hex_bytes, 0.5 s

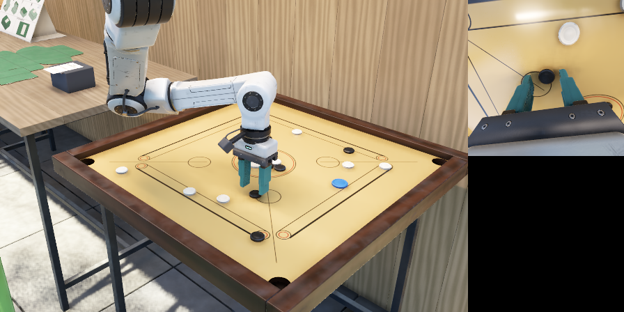R 50 592 1001, 0 100 0, -77 0 64, 46. Base. Camera 626, 0 46 89, 100 0 0

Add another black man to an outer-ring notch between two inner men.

7FB7FD8FB800800800AB2800800800
